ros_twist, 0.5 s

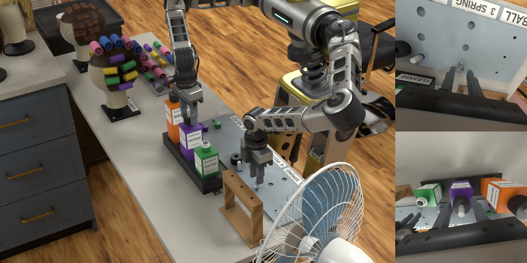R 446 -7 966, 0 0 -100, 12 -99 0, 46. L 338 223 842, 0 0 -100, 0 100 0, 28. Base. Camera 1038 1428 1979, -32 -76 -57, -90 44 -7

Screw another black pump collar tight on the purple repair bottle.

right_twist: {linear: {x: 0.000, y: 0.000, z: 0.000}, angular: {x: 0.00, y: 0.00, z: 2.20}}
right_gripper: {position: 0.046}
left_twist: {linear: {x: 0.000, y: 0.000, z: 0.000}, angular: {x: 0.00, y: 0.00, z: 0.00}}
left_gripper: {position: 0.028}
cmd_vel: {linear: {x: 0.000, y: 0.000}, angular: {z: 0.000}}
